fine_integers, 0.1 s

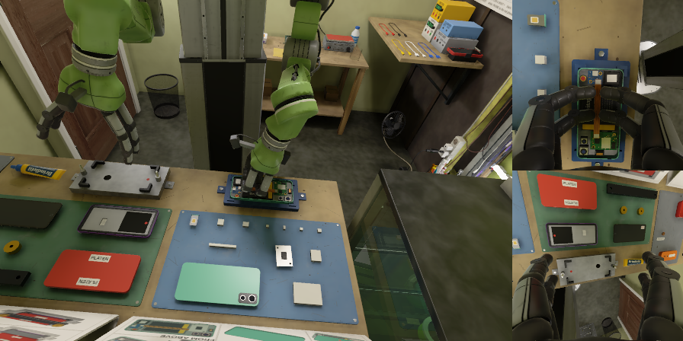R 355 -276 202, 6 -33 -94, -19 -93 31, 126, tips 18 -74 147, 18 74 147, -18 74 147, -18 -74 147. L 343 38 32, -5 -28 -96, -98 19 0, 4, tips 18 10 130, 18 -10 130, -18 -10 130, -18 10 130. Base. Camera 797 -47 550, -69 15 -71, 14 99 7
35507,-27591,20193,27979,-2498,1231,12610,1842,-7394,14663,1842,7377,14669,-1842,7376,14669,-1842,-7378,14668,34321,3834,3248,18470,-22429,2732,411,1838,995,12972,1842,-1016,12952,-1842,-1034,12987,-1842,1007,12988,0,0,0

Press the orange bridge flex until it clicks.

35508,-27593,20192,27980,-2501,1248,12610,1842,-7381,14669,1842,7362,14675,-1842,7362,14675,-1842,-7362,14675,34306,3621,2512,18412,-22323,2671,8,1838,795,12872,1842,-516,12752,-1842,-534,12787,-1842,507,12788,11,-8,0
